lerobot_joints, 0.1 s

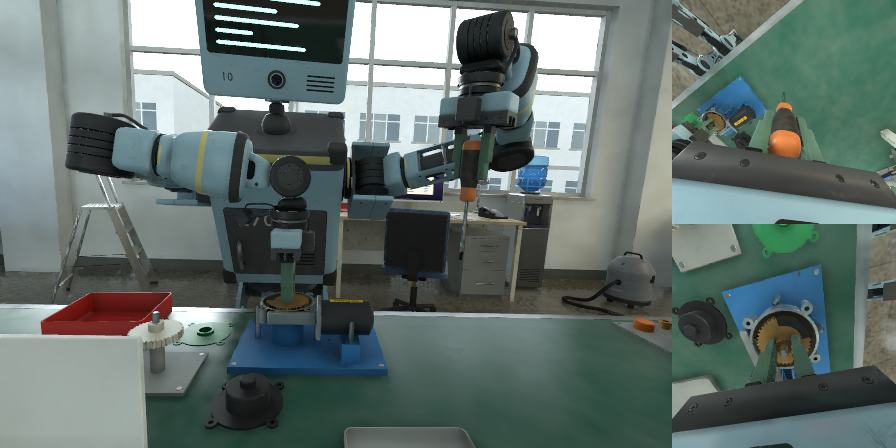R joints 127 4 -97 101 -84 83 7, 402 58 102, 1 0 -100, -100 2 -1, 21. L joints 151 64 -89 104 113 -115 -1, 430 362 329, -1 -1 -100, 72 69 -1, 29. Torso joints 375. Base. Camera 995 107 318, -99 6 -15, 5 100 4
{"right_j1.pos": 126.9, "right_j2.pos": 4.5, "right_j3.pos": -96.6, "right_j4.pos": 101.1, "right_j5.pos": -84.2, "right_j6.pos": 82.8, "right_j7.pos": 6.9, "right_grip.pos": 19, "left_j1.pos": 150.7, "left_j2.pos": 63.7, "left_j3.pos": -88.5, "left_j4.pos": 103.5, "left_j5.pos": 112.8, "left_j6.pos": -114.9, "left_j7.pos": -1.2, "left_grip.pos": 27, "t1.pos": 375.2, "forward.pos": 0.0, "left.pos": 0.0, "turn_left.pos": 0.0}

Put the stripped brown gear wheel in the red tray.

{"right_j1.pos": 127.4, "right_j2.pos": 4.6, "right_j3.pos": -96.0, "right_j4.pos": 101.1, "right_j5.pos": -83.5, "right_j6.pos": 83.3, "right_j7.pos": 6.9, "right_grip.pos": 0, "left_j1.pos": 150.8, "left_j2.pos": 63.7, "left_j3.pos": -88.5, "left_j4.pos": 103.5, "left_j5.pos": 112.8, "left_j6.pos": -114.9, "left_j7.pos": -1.2, "left_grip.pos": 0, "t1.pos": 375.2, "forward.pos": -0.1, "left.pos": 0.2, "turn_left.pos": 0.0}
